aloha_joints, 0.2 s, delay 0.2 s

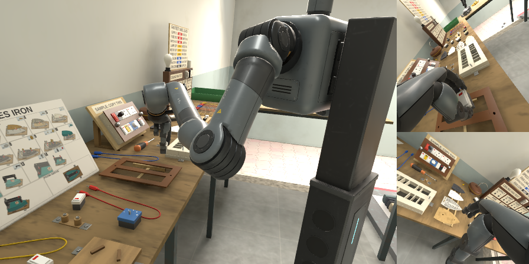R joints 8 40 0 121 45 -84 5, 540 -302 231, -2 0 -100, 94 34 -2, 96, tips 17 -13 122, 29 106 123, 6 107 125, -18 107 121. L joints -17 41 -3 134 52 -71 -17, 417 257 130, -2 0 -100, -74 67 1, 40, tips 17 -18 124, 26 -74 125, 6 -74 125, -13 -41 57. Torso joints 760. Base. Camera -320 778 463, 70 -65 -30, -67 -74 6
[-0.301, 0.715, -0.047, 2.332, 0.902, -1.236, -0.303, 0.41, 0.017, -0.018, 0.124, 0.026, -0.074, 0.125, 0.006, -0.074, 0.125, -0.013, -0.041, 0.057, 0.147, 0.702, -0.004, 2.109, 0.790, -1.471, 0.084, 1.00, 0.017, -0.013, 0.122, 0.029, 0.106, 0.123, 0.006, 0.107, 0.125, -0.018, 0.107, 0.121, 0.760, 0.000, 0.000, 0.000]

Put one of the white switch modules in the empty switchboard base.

[-0.016, 0.447, -0.424, 2.183, 0.269, -1.318, 0.265, 0.26, 0.019, -0.037, 0.120, 0.025, -0.065, 0.123, 0.006, -0.065, 0.122, -0.013, -0.042, 0.056, 0.145, 0.702, -0.003, 2.109, 0.791, -1.470, 0.083, 1.00, 0.017, -0.013, 0.122, 0.029, 0.106, 0.124, 0.006, 0.106, 0.125, -0.018, 0.107, 0.121, 0.760, 0.000, 0.000, 0.000]
